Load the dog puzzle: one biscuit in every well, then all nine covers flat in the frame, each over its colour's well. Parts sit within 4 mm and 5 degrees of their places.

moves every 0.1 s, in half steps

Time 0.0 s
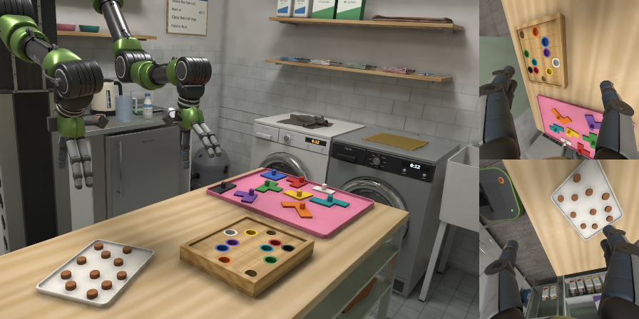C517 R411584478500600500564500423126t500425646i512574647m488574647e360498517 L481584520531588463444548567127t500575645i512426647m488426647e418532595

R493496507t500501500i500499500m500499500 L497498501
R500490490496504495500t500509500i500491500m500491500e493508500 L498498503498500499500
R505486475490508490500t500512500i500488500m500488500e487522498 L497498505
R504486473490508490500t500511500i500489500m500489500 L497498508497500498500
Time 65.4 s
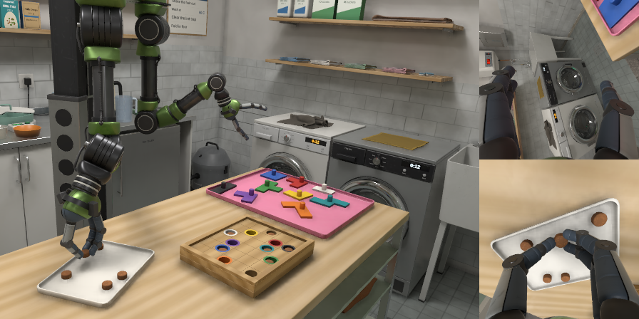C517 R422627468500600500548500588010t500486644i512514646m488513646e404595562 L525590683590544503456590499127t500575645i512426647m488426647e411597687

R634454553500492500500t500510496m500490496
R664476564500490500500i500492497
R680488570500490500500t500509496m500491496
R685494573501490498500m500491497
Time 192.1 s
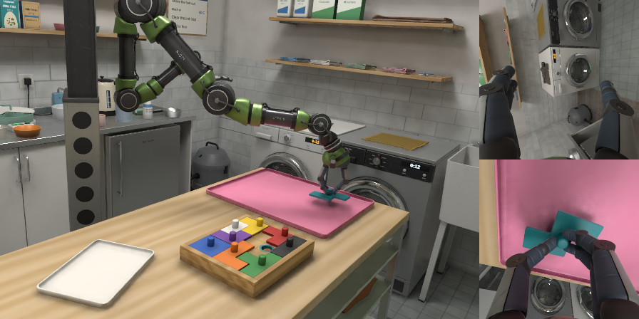C517 R591623583500600500404500527006t500490644i512514646m488513646e489552593 L486570751577544545462590478127t500575645i512426647m488426647e384577700

R429414403501542503500
R409438375501556503500
R397462357501564503500
R391484348501570503500
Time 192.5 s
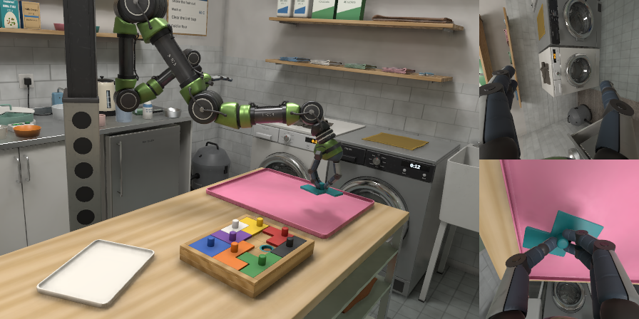C517 R577612563499600501416499554006t500490644i512514646m488513646e479560589 L486570751577544545462590478127t500575645i512426647m488426647e384577700

R390492342502572504500
R388496341502574504500
R388498341502576504500
R387498343501576503500
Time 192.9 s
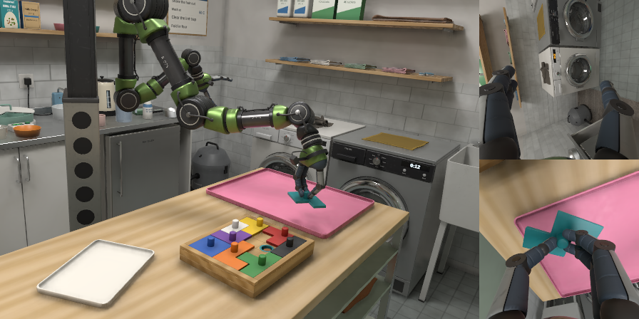C517 R561612538499600503443497582006t500490644i512514646m488513646e471564582 L486570751577544545462590478127t500575645i512426647m488426647e384577700

R386500342501576503500
R386498342502576501500
R387498343502576501500
R391496348502574501500
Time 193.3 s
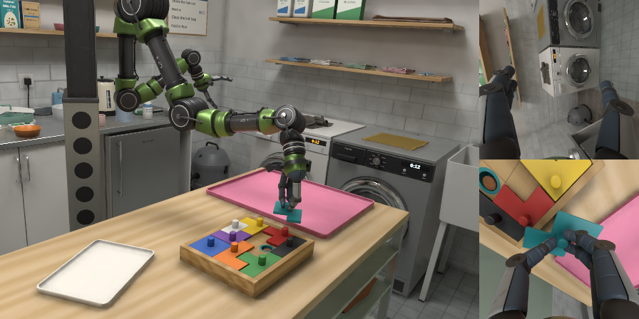C517 R546612517499600505476495597006t500490644i512514646m488513646e467564574 L486570751577544545462590478127t500575645i512426647m488426647e384577700

R397498357502570501500
R406500372502562501500t500518491i500483492m500484493
R420502390500554500500
R437512415499542502500
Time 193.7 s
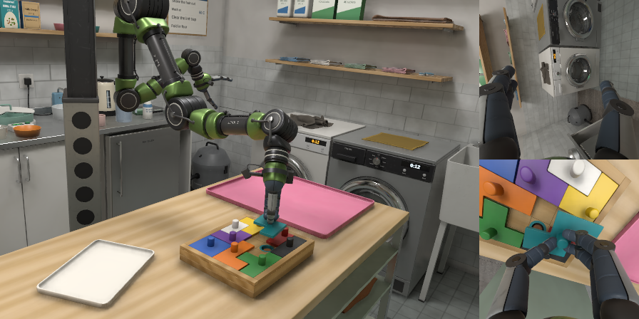C517 R530613494501600506514494599006t500490644i512513646m488513646e466561565 L486570751577544545462590478127t500575645i512426647m488426647e384577700

R454524439499530502500
R472530464500518500500
R484532481500510500500
R491524492
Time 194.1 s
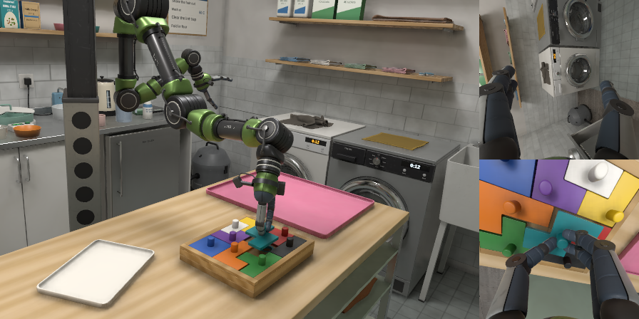C517 R525618488501600506525494597006t500490644i512513646m488513646e466559560 L486570751577544545462590478127t500575645i512426647m488426647e384577700

hold
R497506501
hold
hold
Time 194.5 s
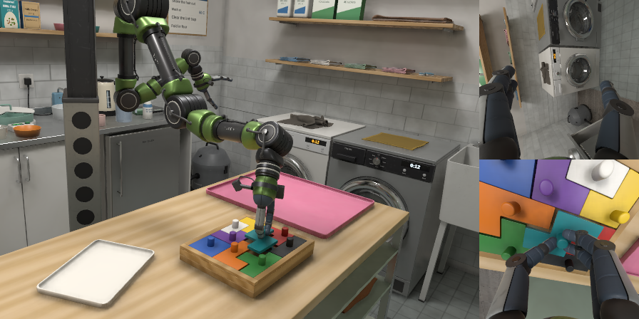C517 R525619487501600506525494597006t500490644i512513646m488513646e466559560 L486570751577544545462590478127t500575645i512426647m488426647e384577700

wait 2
R497502501497498501500
R497508501494498501500
R497512501
R497514501
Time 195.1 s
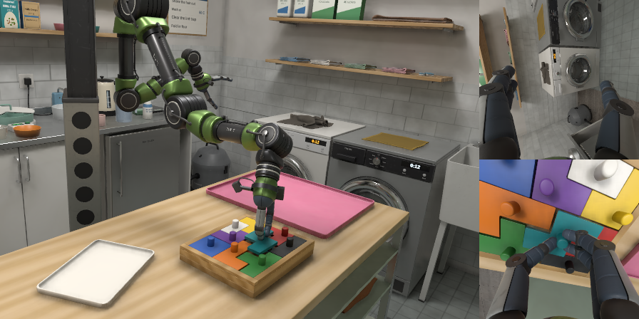C517 R525620487501600504524496597006t500490644i512513646m488513646e466559561 L486570751577544545462590478127t500575645i512426647m488426647e384577700

R497514501
R497512501
R497508501
hold
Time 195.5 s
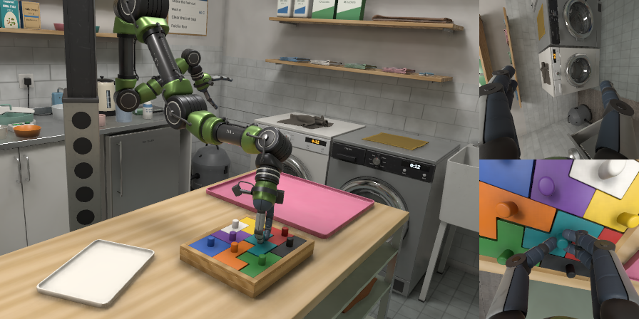C517 R525623487501600504524496597006t500490644i512513646m488513646e466559561 L486570751577544545462590478127t500575645i512426647m488426647e384577700

hold
hold
R496498502500498500500t500513494i500487494m500487495
Rt500505498i500495498m500496498
Rt500499500i500501500m500501500
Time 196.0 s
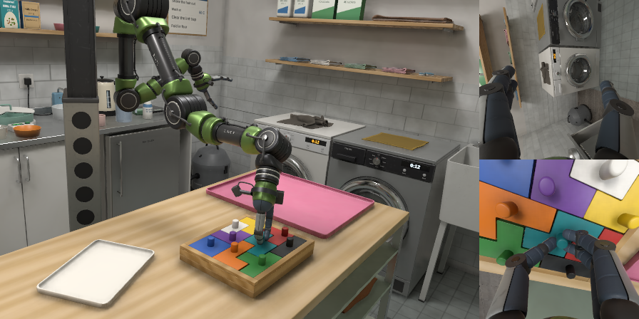C517 R525623487501600504524496597007t500489644i512514646m488513646e466559561 L486570751577544545462590478127t500575645i512426647m488426647e384577700

Rt500498500i500502500m500502500
Rt500497500i500503500m500503500
R497496501t500496500i500504500m500504500
R497488501t500485500i500513500m500514500
R494472501t500478501i500520500m500521500
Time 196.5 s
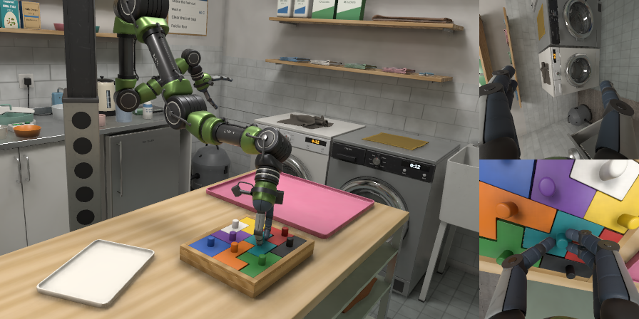C517 R525623487500600504523496597020t500482645i512520646m488519646e465560561 L486570751577544545462590478127t500575645i512426647m488426647e384577700

R480446508t500474501i500524501m500525501
R458420515497500501500i500516500m500517500
R425400528m500509500
R396388538494500501500t500496500
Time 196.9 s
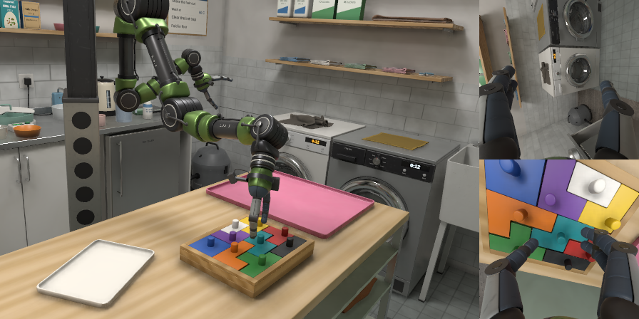C517 R520613489501600502523497597067t500458646i512542647m488542647e461563564 L486570751577544545462590478127t500575645i512426647m488426647e384577700

R383388543
R383400543
R403430535497500501500
R426464527
